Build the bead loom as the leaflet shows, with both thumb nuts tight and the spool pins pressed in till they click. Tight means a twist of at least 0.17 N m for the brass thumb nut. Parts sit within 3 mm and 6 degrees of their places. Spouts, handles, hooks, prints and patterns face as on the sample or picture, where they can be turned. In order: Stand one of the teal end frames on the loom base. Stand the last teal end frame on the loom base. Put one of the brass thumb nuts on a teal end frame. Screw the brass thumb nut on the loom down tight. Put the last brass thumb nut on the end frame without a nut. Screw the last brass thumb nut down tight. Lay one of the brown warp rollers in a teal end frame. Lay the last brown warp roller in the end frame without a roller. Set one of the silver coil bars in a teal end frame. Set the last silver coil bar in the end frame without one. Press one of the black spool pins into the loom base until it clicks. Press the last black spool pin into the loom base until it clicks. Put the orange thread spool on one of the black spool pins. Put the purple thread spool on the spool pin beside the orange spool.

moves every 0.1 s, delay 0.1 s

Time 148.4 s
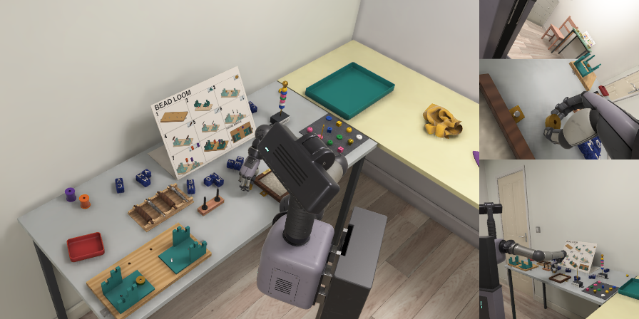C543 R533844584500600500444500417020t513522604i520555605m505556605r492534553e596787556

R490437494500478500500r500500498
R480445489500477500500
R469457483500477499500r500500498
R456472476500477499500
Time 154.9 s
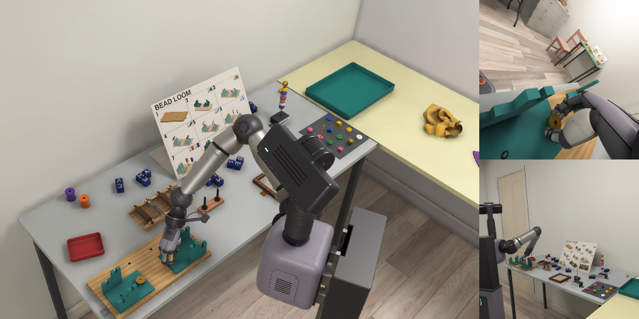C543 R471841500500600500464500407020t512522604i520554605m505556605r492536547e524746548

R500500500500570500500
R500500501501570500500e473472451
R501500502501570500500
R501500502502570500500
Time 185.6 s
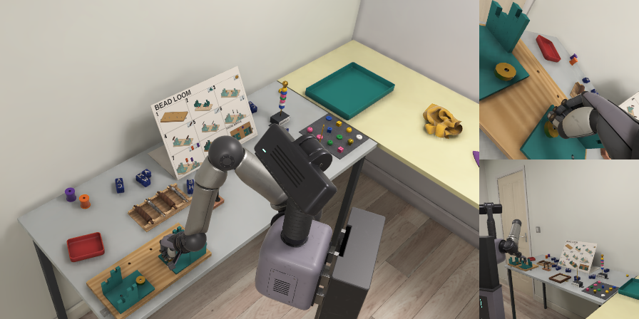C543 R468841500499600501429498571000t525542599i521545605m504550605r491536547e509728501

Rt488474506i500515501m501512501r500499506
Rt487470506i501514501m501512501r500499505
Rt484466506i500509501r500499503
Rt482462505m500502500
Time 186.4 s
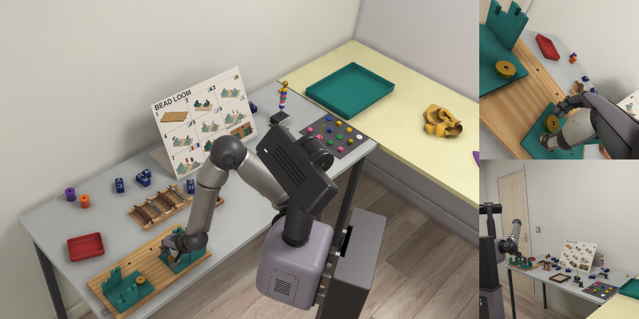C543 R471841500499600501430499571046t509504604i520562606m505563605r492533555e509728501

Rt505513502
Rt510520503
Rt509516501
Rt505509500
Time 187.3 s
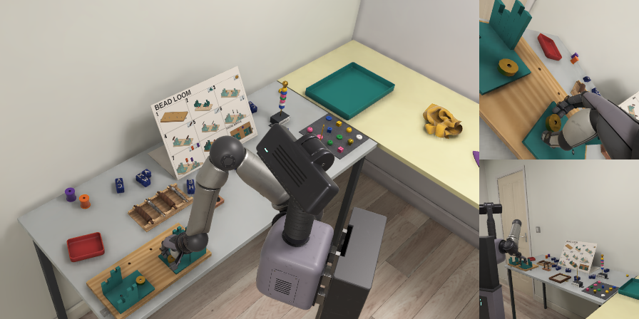C543 R470842500500600500429500570033t513516605i520562606m505562605r492533555e508729501

Rt500505500i500493500m500495500
Rt500505500i500493500m500495500
Rt500505500i500498499m500494500
R501500499t500504499i499495499m500498499
Rt501515495i498491497m500494497r500501499
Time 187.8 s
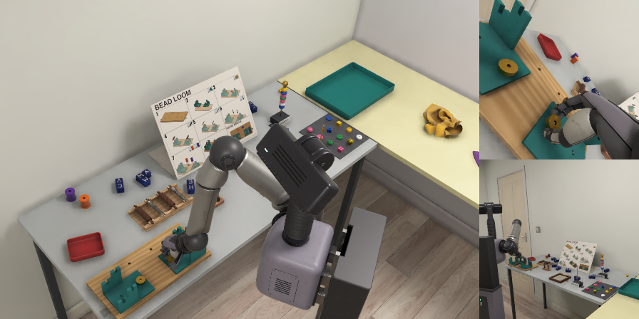C543 R470842500500600500429500570023t513521605i520555607m505557606r492533555e508729501

Rt502521493i498487496m499491496r500500497
hold
Ri498487496m499490496r500500498
R501499500500501500500t502520494m500490496r500500498
Rt503520493r500500498
R501499500500503500500t503522492i497486495m500489496r500500498
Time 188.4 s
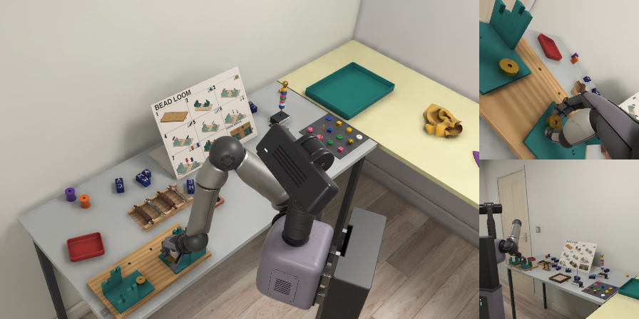C543 R470842500500600500429500570019t512523604i521554606m504556605r492534552e508729501

R501500500500506500500t503525491i497485495m500488495r500500498
R501500500500512500500t504527489i497483494m500487494r500500498
R501499500500519500500r500501498
R501499500500526500500
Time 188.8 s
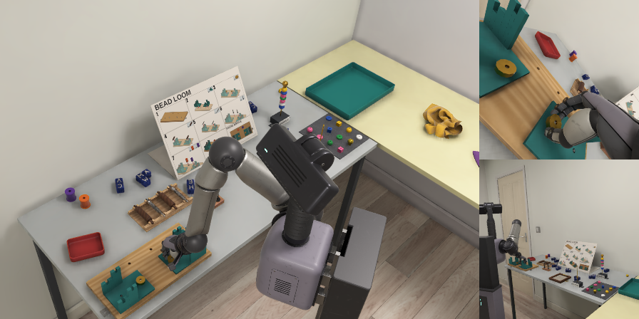C543 R470842500500600500432500573019t512523604i520554606m505556605r492534550e508729501

R501499500500530500500r500501499
R501499500500527500500
R501500499500518499500t509527489r500501499
hold
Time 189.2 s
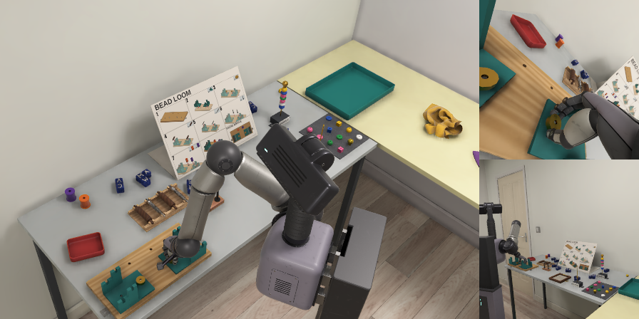C543 R470842500500600500458500591018t507524604i521553606m505555605r492535548e506731499

R502499500500504500500t512527489m499487495r500501499
hold
Rt513527489
hold
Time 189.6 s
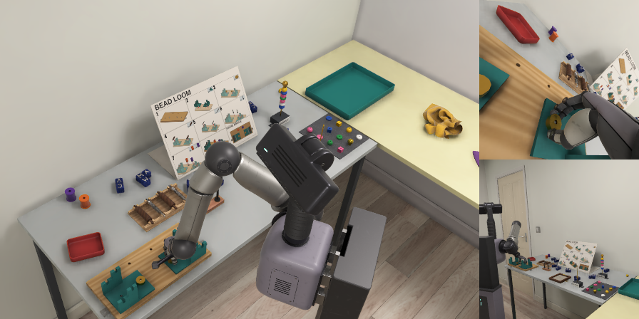C543 R470842500500600500465500594018t507524604i521553606m505555605r492536547e506732499

R501499499500501500500t514528488i496483493m500486494
R501499500500510500500t514530487i496482493
R500499499500522500500t515530487
R500499499500523500500i495482492
R500499499500516500500t516530486
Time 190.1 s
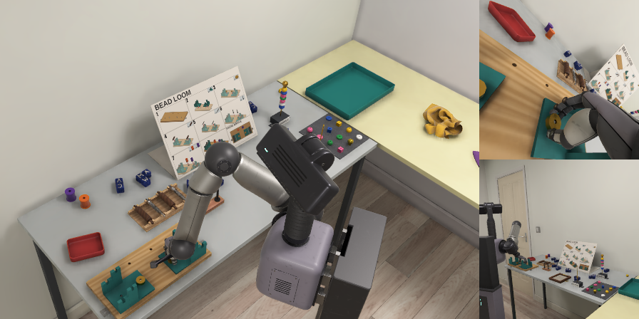C543 R470842500500600500470500595017t507524604i522553606m506555605r492536547e505733499

Rm498485494
hold
Rt504527488i498484494m498484493
Rt492511495i499488495m499488494
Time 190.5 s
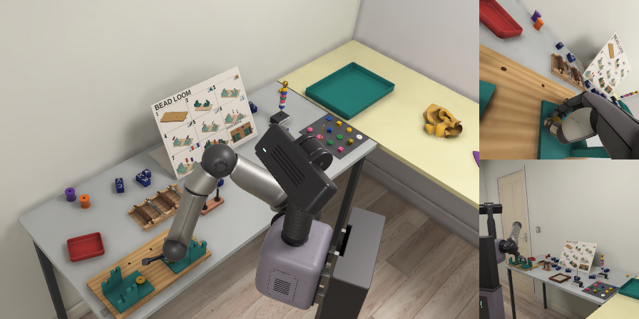C543 R469842500500600501487499599000t525539599i518549604m505553604r492536547e504734500

Rt493503499i499490496m500491495
Rt491493504i500498499m500498499r500499503
Rt489479508i501509501m500506501r500497506
Rt489472508i502514501m500511501r500499505
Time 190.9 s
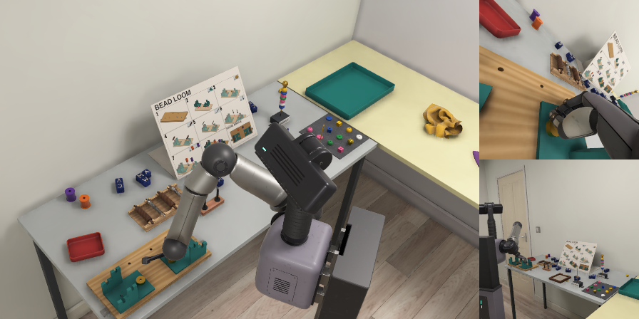C543 R469842501499600501487499599000t525545596i518548604m505551604r492536547e504734500

R505500495t487468508i501513501m500511501r500499505
Rt485463507m500506501r500500504
Rt485462505i500502500
Rt481464502
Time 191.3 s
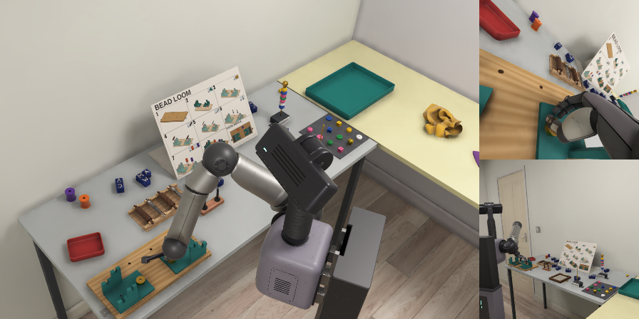C543 R469841500499600501488499599016t524533600i520562605m505563605r492534554e504734500

Rt490486500
Rt500507500
Rt505514501
hold
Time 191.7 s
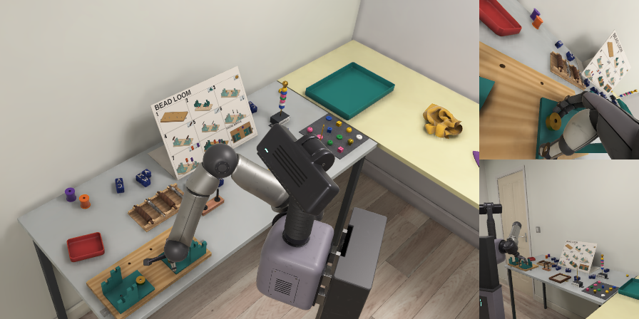C543 R470842500500600500487500599048t507502604i520562605m505563606r492534555e504734500

Rt503506500
hold
hold
hold
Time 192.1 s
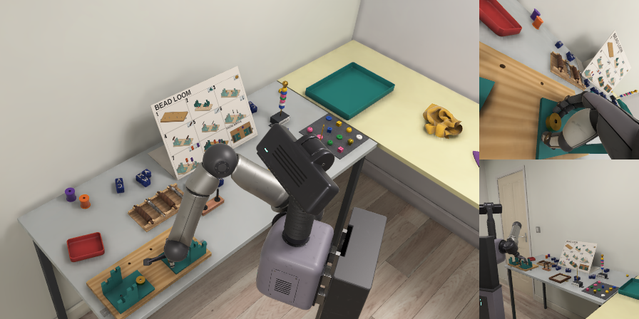C543 R470842500500600500487500599035t512515604i520562605m505563606r492534555e504734500

R500499500t500504500i500495500m500494500
R500499501
R500499501500501500500t500504500i500495500m500494500
Rt500504500i500495500m500494500
Rt500504500i500495500m500494500
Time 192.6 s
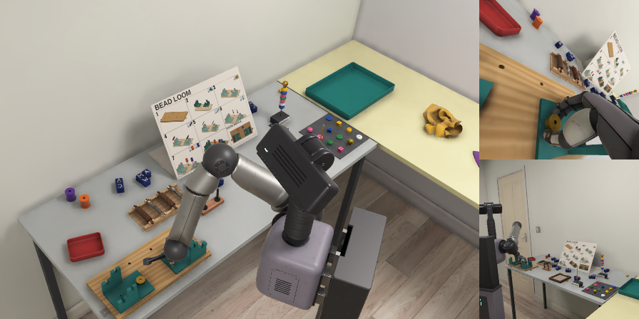C543 R470842500500600500487500599025t512519604i520557605m505557606r492534555e504734500

R501499499500501500500t500505500i500495500m500499499
Rt501507499i499497499m500496498
R501500499500502500500t502520494i498491497m500489495r500500498
R500500499500507500500t503529488i498486495m499484493
R500500499500513500500t502523491i498488496m499487494r500500497
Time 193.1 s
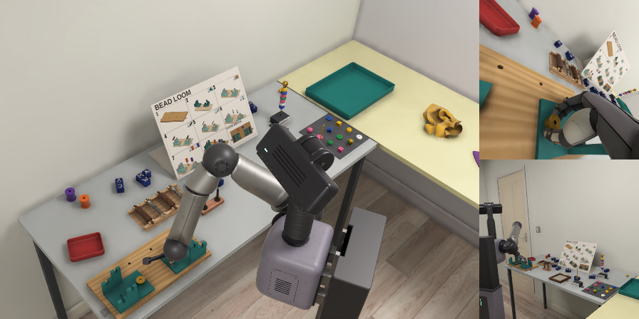C543 R470842500500600500489500599021t513522605i520555605m505555606r492534555e504734500

R500499499500523500500
R501499500500531500500t504524491i497487495m500486494r500500498
R501499500500536500500t506527489i498486494m500485493r500500498
R501499499500535500500t507526490i498486495m500487494r500500498
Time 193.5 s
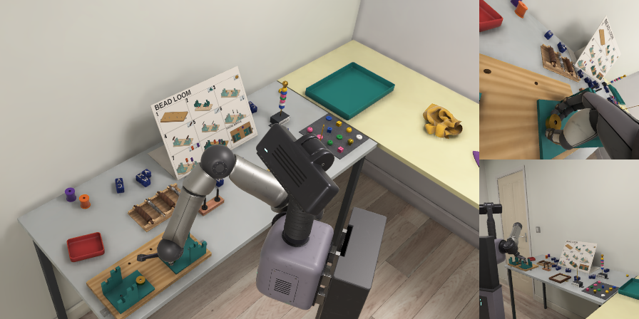C543 R470842500500600500510500600019t510523604i520554605m504554605r492534552e503737501

R501499499500526500500t508528489m500487494r500500498
Rt511531487i497486495m500485493r500500498
Rt512531486m500484493r500501498
Rt514531486r500501498
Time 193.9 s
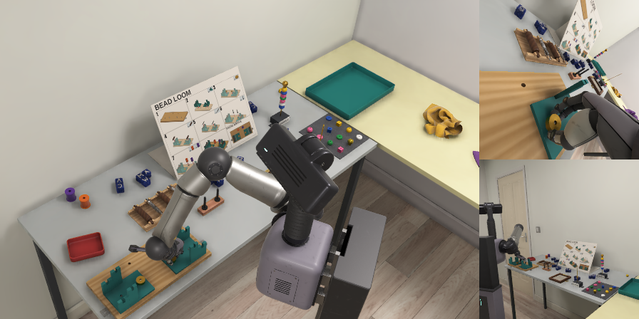C543 R470842500500600500540500592017t506524603i520552605m504554605r492534550e501741503

Ri497485494
hold
Rt515531486m501484492r500501499
hold
R501499499500504500500
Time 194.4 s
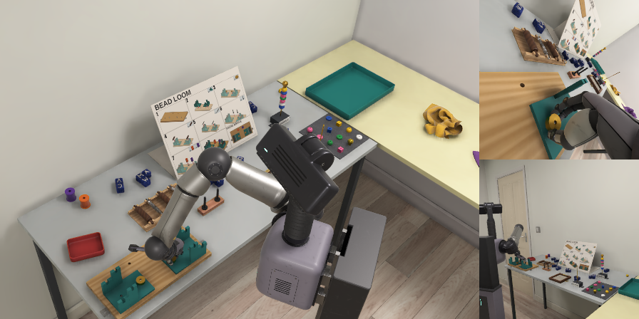C543 R470842500500600500541499591017t506524603i520553605m505554605r492535547e501741503

R500499499500510500500e499502499
R500499499500512500500t515531485
hold
Rt517532485i497484493
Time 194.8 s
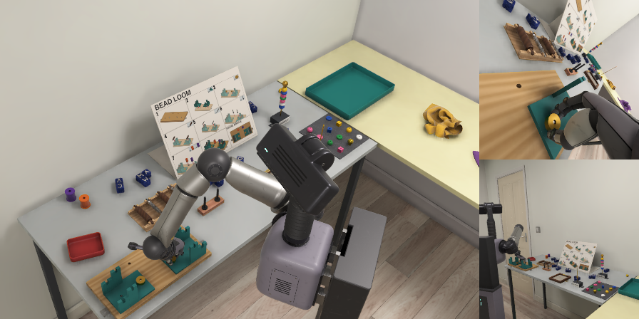C543 R471842500500600501549499587017t507524603i520553605m507554605r492536547e500741503

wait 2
Rt514525490i498487495m498487494
Rt505509498i499496499m499495498
Rt500499500i500501500m500501500
Rt500498500i499502500m500502500
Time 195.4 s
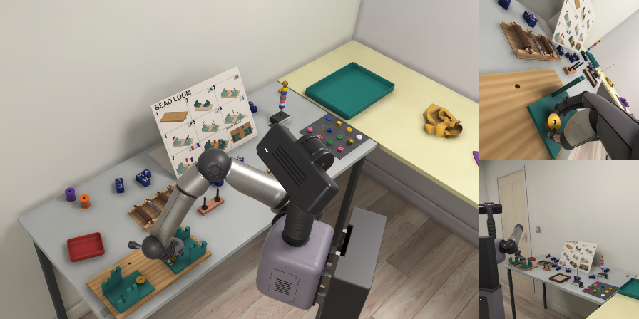C543 R471842500500600501550499587018t507524603i521554605m507554605r492536547e500742503

Rt501497500i499503500m500503500
Rt501496500i500504500m500503500
Rt504493500i500508500m499506499r500499504
Rt505495501m499505500
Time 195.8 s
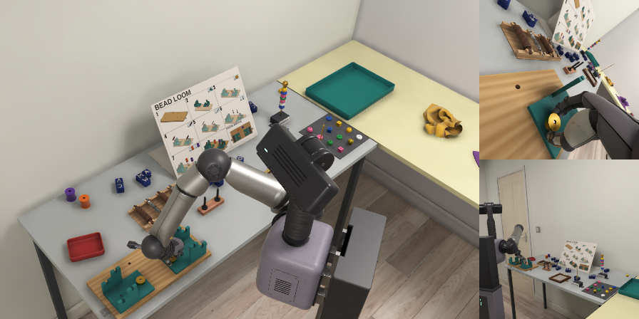C543 R470842500500600500551500586025t506520603i520558605m507558605r492536547e500742503

Rt505497501i500503500m499503500r500500505
Rr500499505
Rt502501500m499500500
Rt501501500r500499503
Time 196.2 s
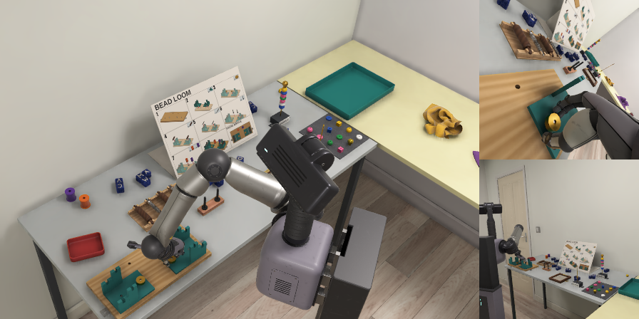C543 R470842500500600500551500586035t511515604i520563605m506562605r492535553e500742503

hold
hold
R500490500500498500500
R500479500500494500500
R500465500500483500500
